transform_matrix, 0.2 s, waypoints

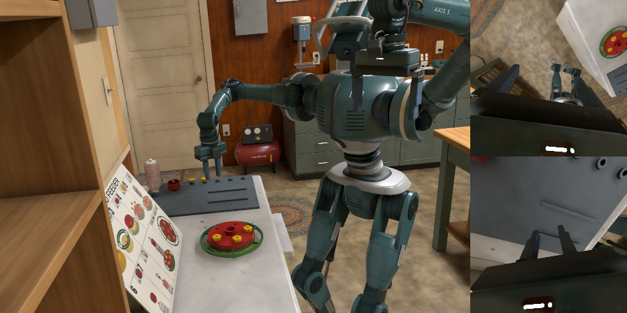R 367 -383 98, 1 0 -100, -99 14 -1, 36. L 435 318 444, 0 0 -100, 0 -100 0, 110. Base. Camera 1187 716 653, -61 -72 -34, -74 67 -8
right matrix: -0.143 -0.990 0.008 0.367 -0.990 0.143 0.001 -0.383 -0.002 -0.007 -1.000 0.098; gripper: 0.036
left matrix: 1.000 0.001 0.000 0.435 0.001 -1.000 -0.001 0.318 0.000 0.001 -1.000 0.444; gripper: 0.110
base: 0.000 0.000 0.000

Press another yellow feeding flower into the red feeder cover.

right matrix: -0.108 -0.994 0.008 0.346 -0.994 0.109 0.001 -0.434 -0.002 -0.007 -1.000 0.091
left matrix: 1.000 0.001 0.001 0.435 0.001 -1.000 0.000 0.318 0.001 0.000 -1.000 0.444
